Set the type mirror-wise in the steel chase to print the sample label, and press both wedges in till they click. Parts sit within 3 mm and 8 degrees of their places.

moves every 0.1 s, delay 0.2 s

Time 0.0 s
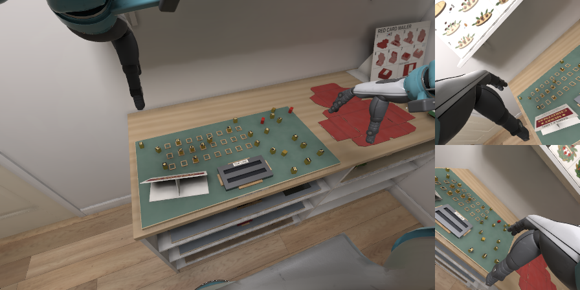C549 R582578338500600500466500594096t515488623i521606624m504606625e603481265 L461545328500600500534500406096t515512623i521394624m504394625e405512272 E480549

hold
R500503500 L500503500e500509503
R500509500e496506503 L500509501e500523507
R500518501e494512505 L500518501e501536511
R500524501e495518506 L499525501e501542512
R499527501e498522506 L500528501e501544512
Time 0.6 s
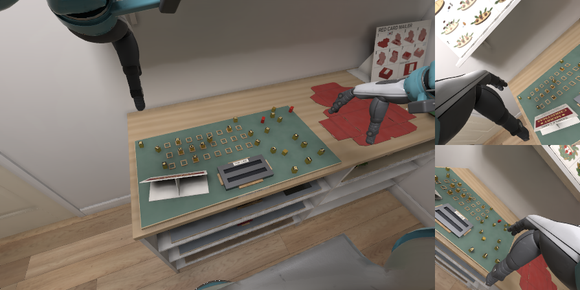C549 R582579337500600500466500594096t515488623i521606624m504606625e602480266 L461546328500600500534500406096t515512623i521394624m504394625e405517274 E480549

R500523500e498521503 L500524500e502538510
R500521500e498520501 L500521500e502534509
R500520500e497519501 L500520500e502532509
R500520500e497519501 L500521500e503532509
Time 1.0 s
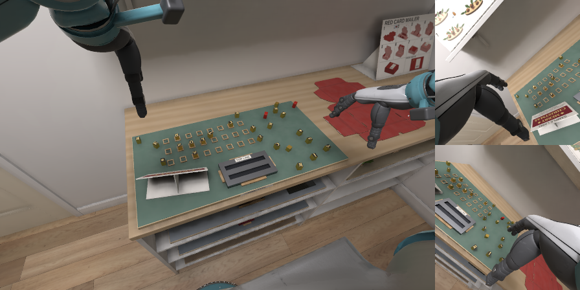C549 R583580335500600500466500594096t515488623i521606624m504606625e602480265 L462547325500600500534500406096t515512623i521394624m504394625e406525276 E480549

R500520500e497519500 L500520500e503532509
R500516499e494517497 L501515499e503525508
R500508499e493510496 L501507499e502512505
hold
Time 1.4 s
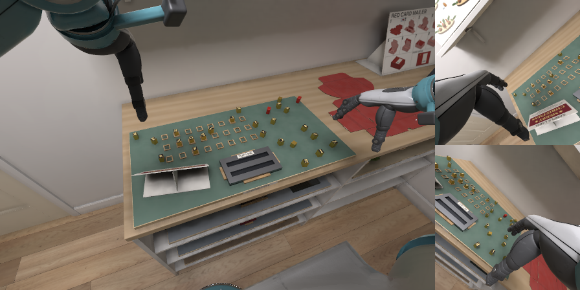C549 R584579332500600500466500594096t515488623i521606624m504606625e601479262 L463546322500600500534500406096t515512623i521394624m504394625e408529277 E480549

L500499499
hold
hold
hold
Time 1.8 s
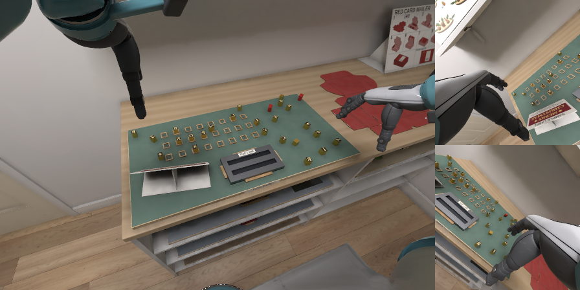C549 R584578331500600500466500594096t515488623i521606624m504606625e601478261 L463545322500600500534500406096t515512623i521394624m504394625e409528277 E480549

L500501500m500503500
Li498500500m500520498
Li496500500m500547483
Li495500500m502555459
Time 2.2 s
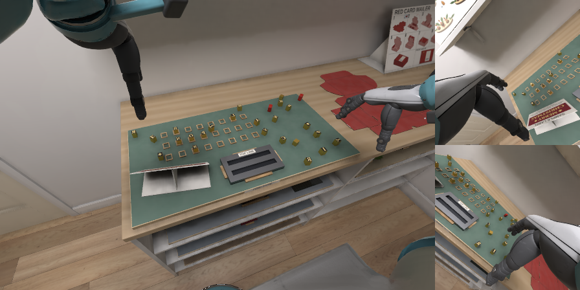C549 R584578331500600500466500594096t515488623i521606624m504606625e601478261 L463545322500600500534500406096t515512623i521394624m504400625e409528277 E480549

Lm502539454
Li498500500m502515467
hold
hold
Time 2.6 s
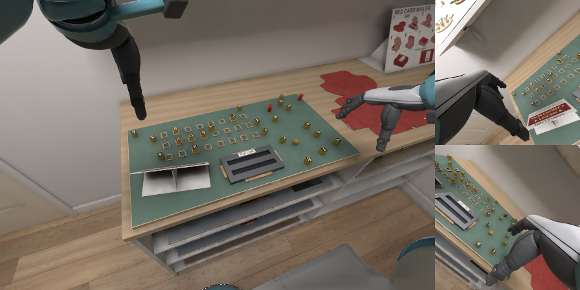C549 R584578331500600500466500594096t515488623i521606624m504606625e601478261 L463545322500600500534500406071t515512623i516396624m506456578e409528277 E480549

hold
Rm500497500
Ri498500500m500480498
Ri496500500m500453483
Ri495500500m502444459
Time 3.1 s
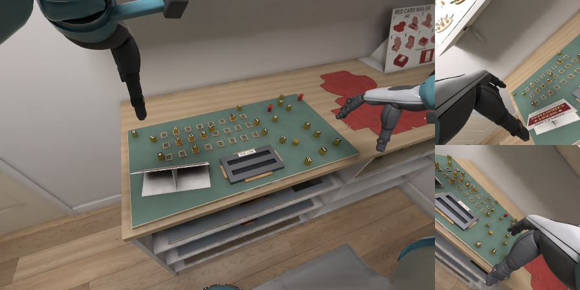C549 R584578331500600500466500594096t515488623i520606624m504593624e601478261 L463545322500600500534500406072t515512623i516394624m506456574e409528277 E480549

Rm502461454
Ri498500500m502485467
hold
hold
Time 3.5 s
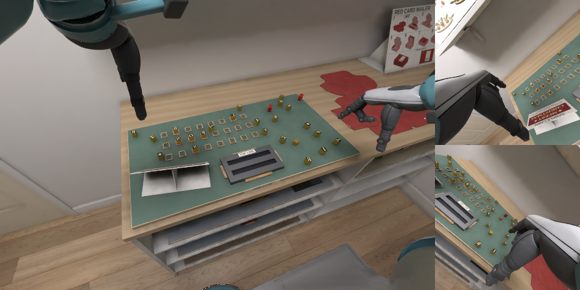C549 R584578331500600500466500594071t515488623i516604624m506544578e601478261 L463545322500600500534500406072t515512623i516394624m506456574e409528277 E480549

R500498500t500501500i499499500 L492504498500502500500t500499500i500501500e488500494
R500497500t500506501i499493501 L482509496500505500500t500494502i500506502e475498486
Rt500511501i500489501 L467516492500509500500t500489501i500511501e458497473
Rt500515501i500486501 L457522489500512500500t500485501i500515501e447500461
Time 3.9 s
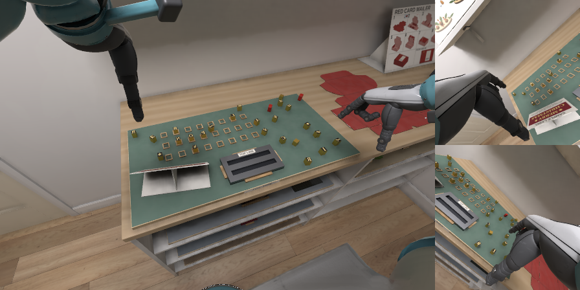C549 R584577331500600500466500594068t515490623i515602625m506544575e600477260 L459547321500600500531500405069t515510623i516396624m506456574e404527274 E480549

Rt500513500i500487500 L451526487500514500500i500512500e446510454
Rt500512500i500487500 L450527487500515500500t500490500i500511500e452519451
Rt500513500i500488500 L449527487499515500500t500488500i500512500e459528450
Rt500514500i500487500 L449526487499514500500t500488500i500511500
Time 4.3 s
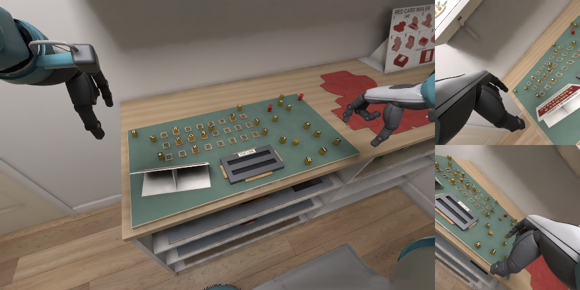C549 R584577331500600500466500594043t515506624i515585625m506544575e600477260 L440557316500600501512501401046t515495625i516413626m506456574e382531256 E480549

Rt500511500i500489500 L449526487500514500500t500490500i500511500
Rt500509500i500495500 L450526488500515500500t500491500i500505500
Rt500501500i500496500 L450526488500514500500t500492500i500505500
Rt501515497i502482496m500500498 L453525488500513500500t500497499i500507499
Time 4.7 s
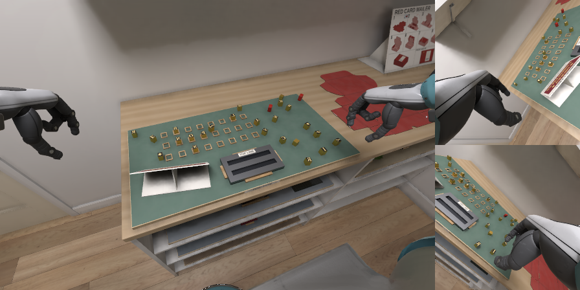C549 R584577331500600500466500594022t515520624i515572625m506544574e600477260 L419568311500600500490500400026t515482625i516426626m506456574e370541234 E480549

Rt500502500i500498500m500499500 L463519490500511500500t501483496i502522495m500500497
Rt501513497i501489497m500500499 L475513494500507500500t500498499i500503499m500501500
Rt499495501i499509502m500500501 L488506498500504501500t501485497i501511497m500500498
Ri499507501 Lt499507502i498489503m500500502
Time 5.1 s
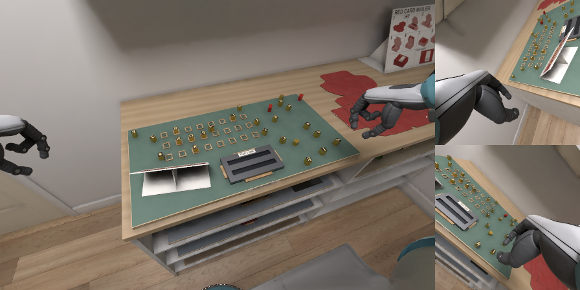C549 R584577331500600500466500594010t516528623i516564624m506543574e600477261 L403576307501600500475500403007t516470623i517441623m506456573e367543219 E480549

L500500500500500500500m500500501
Li499490502
hold
hold
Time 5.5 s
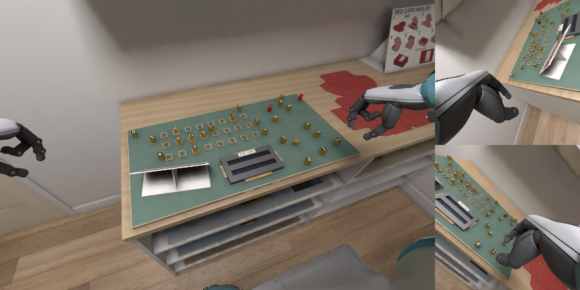C549 R584577331500600500466500594018t515524624i515570625m506543574e600477260 L402577307500600500474500403017t515476624i515431626m506457574e367544219 E480549

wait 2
R501500502502501502500
R502500505503502504500
R503500507504502505500
R503500510506503506500
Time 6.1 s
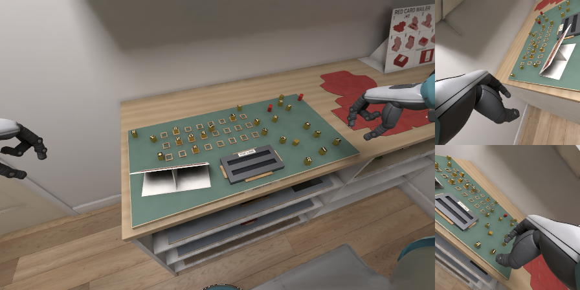C549 R584577332498600502467498594018t515524624i515570625m506543574e603479259 L402577307500600500474500403019t515477625i516430626m506457574e367544219 E480549

R502502512507504508500
R502504514508504510500
R500505516508504511500
R496507518507504512500
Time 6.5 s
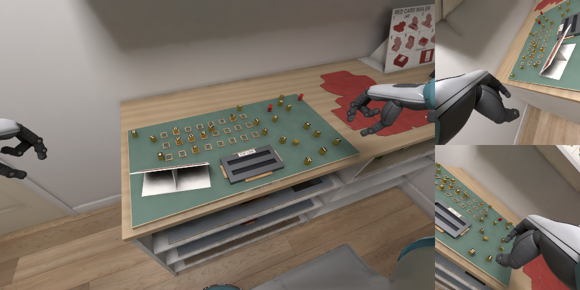C549 R585577337488599511472486595018t515524624i515570625m506543574e613489256 L402577307500600500474500403019t515477625i516430626m506457574e367544219 E480549

R490510520507503512500
R483512522507501512500
R475512524506499512500e521554513
R466512525504497511500e515555520
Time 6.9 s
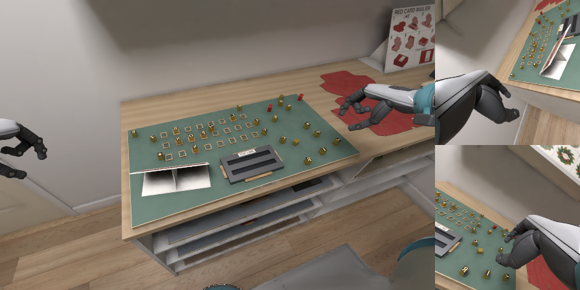C549 R581581345472593522480472594018t515524624i515570625m506543574e624507257 L402577307500600500474500403019t515477625i516430626m506457574e367544219 E480549

R455511526503494510500e509556529
R449508525502492508500e502550534
R447503521502491504500e496541536
R446500516501489501500e490531539
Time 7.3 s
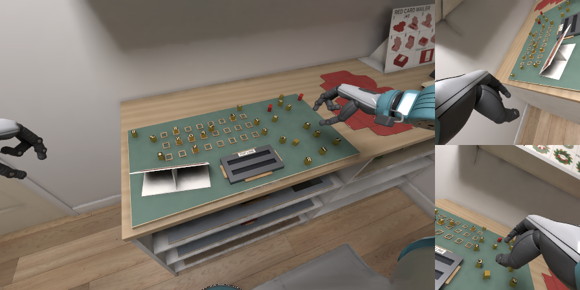C549 R565585356456587525480464591018t515524624i515570625m506543574e628528268 L402577306500600500474500403019t515477625i516430626m506457574e367543218 E480549

R448498511499488497500
R451497505498487493500
R457495499498487490500e484509534
R463494494498486487500e483499531
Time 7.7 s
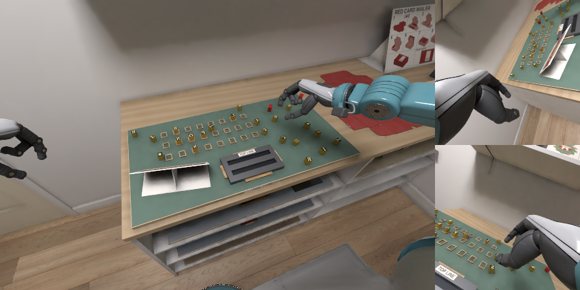C549 R543585361454587516465465587018t515524624i515570625m506543574e622539284 L402577306500600500474500403019t515477625i516430626m506457574e367543218 E480549

R468492491498486486500e482491529
R474492489498486485500e483488525
R479491488499486485500e483487522
R484490487500486486500e485486518
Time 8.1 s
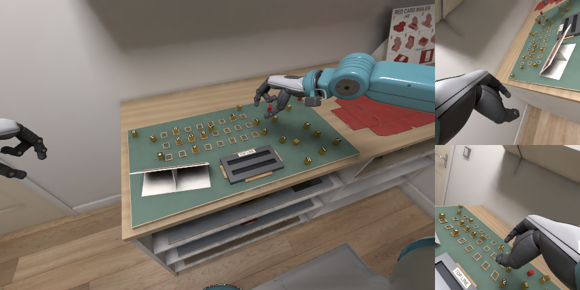C549 R528583358469595505442477578018t515524624i515570625m506543574e615537296 L402577307500600500474500403019t515477625i516430626m506457574e367543219 E480549

R489490488500487487500e486485515
R492491489500489488500e488485512
R495492491500491490500e490487509
R497493493500493492500e493489507
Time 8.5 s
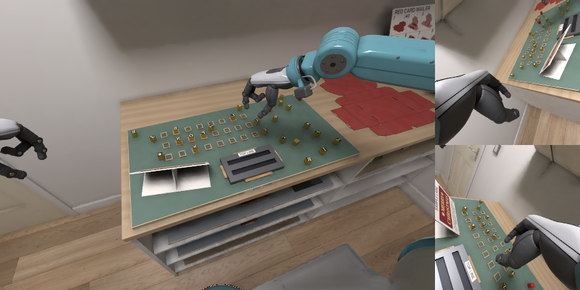C549 R523579353488599501425491565018t515524624i515570625m506543574e609531302 L402577306500600500474500403019t515477625i516430626m506457574e367543219 E480549

R499495495500495494500e494493506
R499497497500497496500e496496502
hold
hold
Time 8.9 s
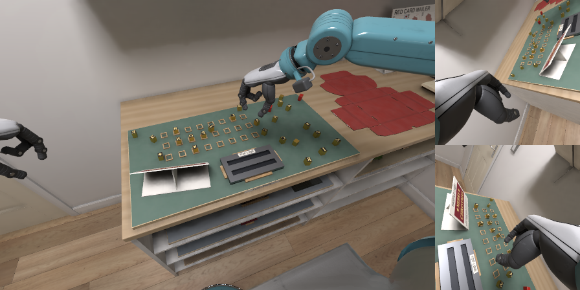C549 R522577350499600500418499558018t515524624i515570625m506543574e607528304 L402577307500600500474500403019t515477625i516430626m506457574e367544219 E480549

hold
B500498500
B502490499
B505478499
B508465498
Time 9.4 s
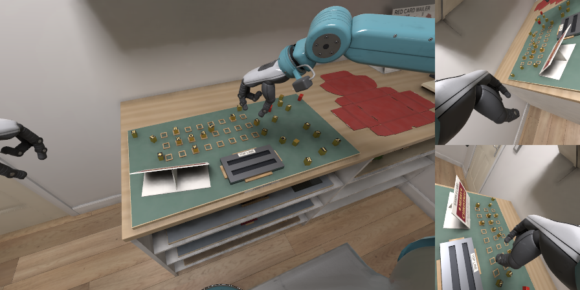C549 R522577350500600500418500557018t515524624i515570625m506543574e608528305 L402577307500600500474500403019t515477625i516430626m506457574e368544219 E480549

B510454497
B511445497
B512440497
B513439496
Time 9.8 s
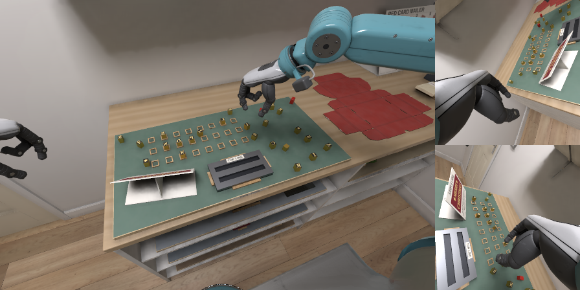C549 R522577350500600500418500557018t515524624i515570625m506543574e610527306 L402577307500600500474500403019t515477625i516430626m506457574e370544220 E480549

B513441496
B512445497
B510452497
B507462498
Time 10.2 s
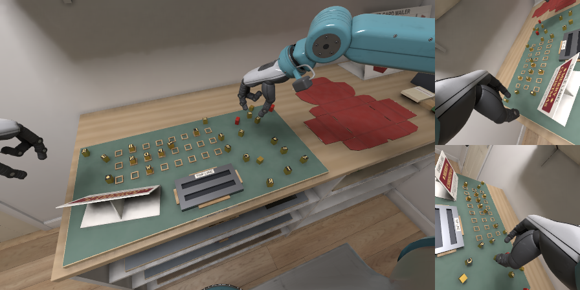C549 R522577350500600500418500557018t515524624i515570625m506543574e609527306 L402577306500600500474500403019t515477625i516430626m506457574e369544220 E480549

B505474499
B503488499
hold
hold
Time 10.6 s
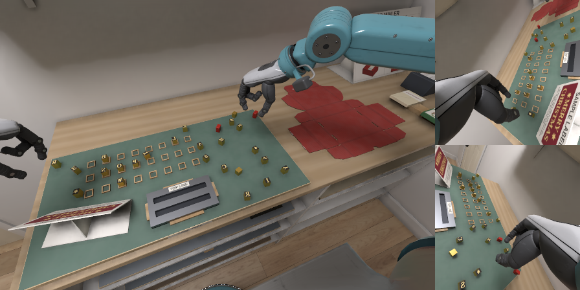C549 R522577350500600500418500557018t515524624i515570625m506543574e606527304 L402577306500600500474500403019t515477625i516430626m506457574e366544219 E480549

hold
hold
hold
hold
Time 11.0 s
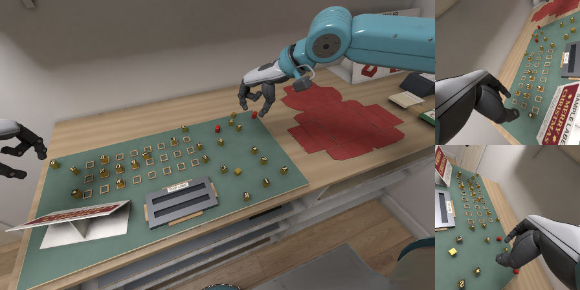C549 R522577350500600500418500557018t515524624i515570625m506543574e607528304 L402577307500600500474500403019t515477625i516430626m506457574e367544219 E480549

hold
E510501
E534505
E561508
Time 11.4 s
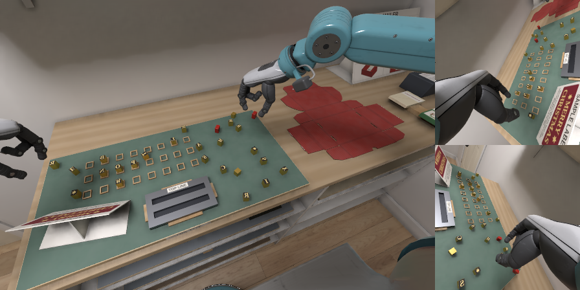C549 R522577350500600500418500558018t515524624i515570625m506543574e607527304 L402577307500600500474500403019t515477625i516430626m506457574e367544219 E480549

E576510
E567509
hold
hold
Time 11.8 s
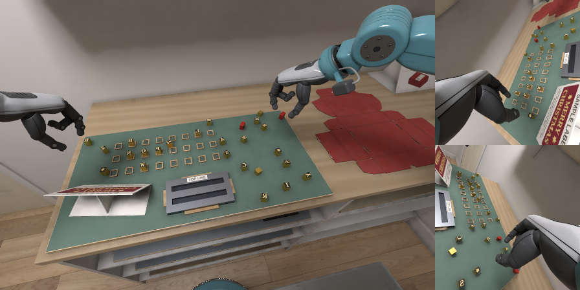C550 R550576341500600500435500576018t515524624i515570625m506543574e621527276 L424576328500600500451500413019t515477625i516430626m506457574e368543251 E494551

hold
hold
hold
hold
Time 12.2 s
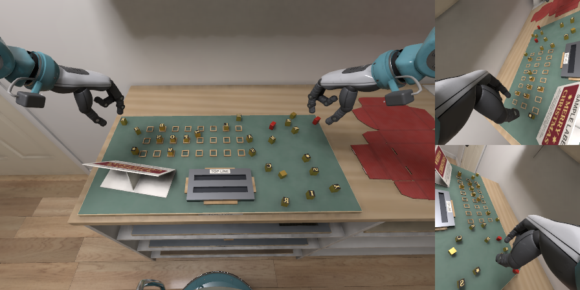C551 R561576335500600500443500582018t515524624i515570625m506543574e625527263 L434576335500600500443500418019t515477625i516430626m506457574e370543265 E500552

hold
R502507497499494499500
R504516493497487497500
R508528488495477495500
R510538484494468495500
R513543481498464499500
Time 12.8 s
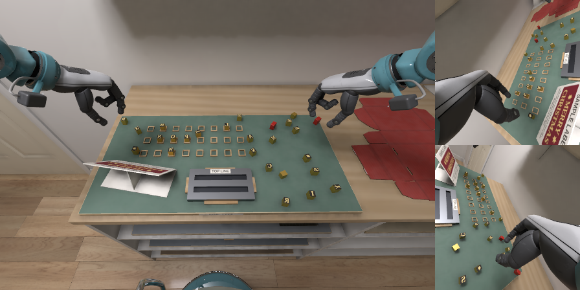C551 R563583332505600497429506570018t515524624i515570625m506543574e626529264 L434576335500600500443500418019t515477625i516430626m506457574e370543265 E500552

R514544479502463503500
R514542480503466506500
R511539484502470506500
R507532490501480504500
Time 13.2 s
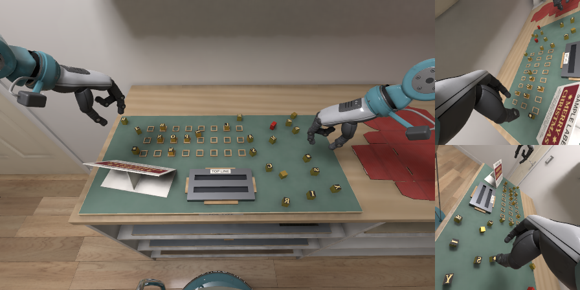C551 R568599325505600498405505532018t515524624i515570625m506543574e627536262 L434576335500600500443500418019t515477625i516430626m506457574e370543265 E500552

R504524495501489501500e497505506
R502513498
R500504500
hold
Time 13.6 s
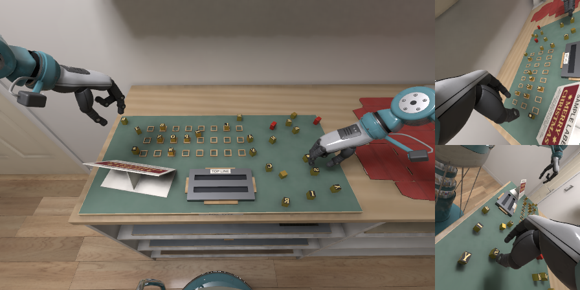C551 R571611321500600500400500507018t515524624i515570625m506543574e626540264 L434576335500600500443500418019t515477625i516430626m506457574e370543265 E500552

hold
R500510501t500503500i500498500
R501519502t500505500i500496500
R501519501499500500500t500505500i500496500
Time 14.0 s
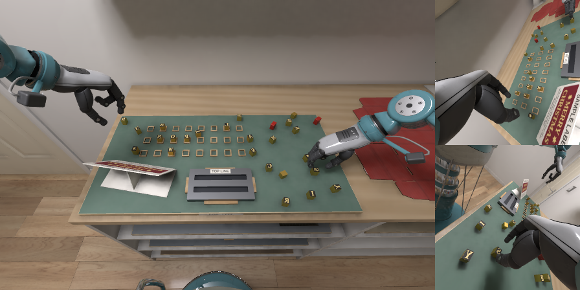C551 R571613322500600501400500507018t515524624i515570625m506543574e626540264 L434576335500600500443500418019t515477625i516430626m506457574e370543265 E500552

R500511501t500504500i500496500
R500505500t500504500i500496500
Rt500504500i500496500
Rt500504500i500495500
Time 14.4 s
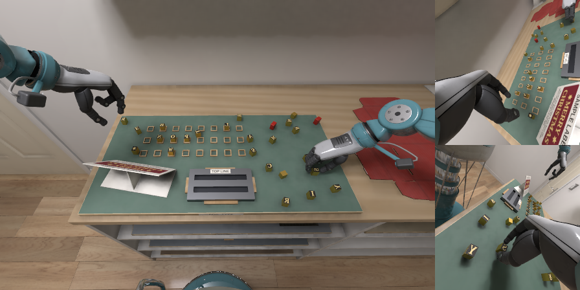C551 R571618322500600500400500507010t515530624i515565625m506543574e625542266 L434576335500600500443500418019t515477625i516430626m506457574e370543265 E500552

Rt500504500i500495500
Rt500504500i500495500
R500498500t500502499i500497499
R500488500t501506498i501494498m500500497
